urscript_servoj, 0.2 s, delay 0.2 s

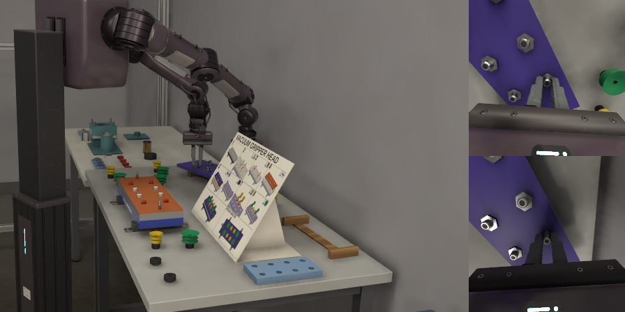R joints 71 1 -122 20 -59 21 57, 620 -173 65, 0 0 -100, 89 -46 0, 14. L joints 77 -4 -125 43 -56 14 20, 563 35 67, 0 0 -100, -81 58 0, 14. Torso joints 930. Base. Camera -957 -1653 640, 70 68 -23, 71 -71 4
servoj([1.2431, 0.0123, -2.1214, 0.3440, -1.0372, 0.3674, 1.0032]) # right
rq_move(224) # right
servoj([1.3388, -0.0746, -2.1897, 0.7437, -0.9728, 0.2474, 0.3516]) # left
rq_move(224) # left
set_torso([0.930])
set_base([0.000, 0.000, 0.0000])

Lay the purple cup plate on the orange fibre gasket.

servoj([1.3959, 0.2305, -1.9321, 0.7455, -1.1639, 0.1679, 1.0576]) # right
rq_move(255) # right
servoj([1.4840, 0.0339, -2.0931, 0.9874, -1.0701, 0.1995, 0.4108]) # left
rq_move(255) # left
set_base([0.000, 0.000, -0.0002])
